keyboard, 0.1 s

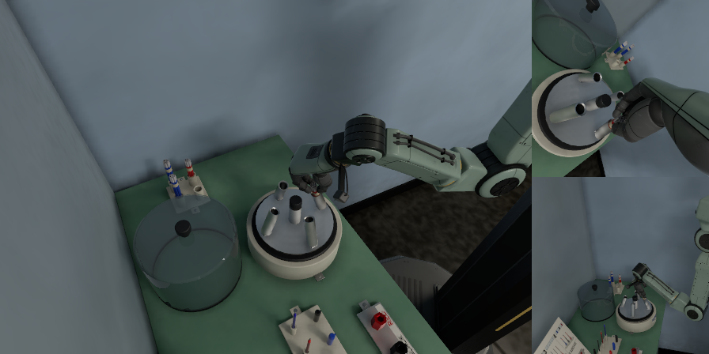R 109 668 545, 24 95 19, -86 12 49, 7, tips 20 42 149, 30 70 150, 8 67 149, -13 52 67. Base. Camera 1669, -1 76 65, 100 2 0

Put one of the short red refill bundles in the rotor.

> f1 x7
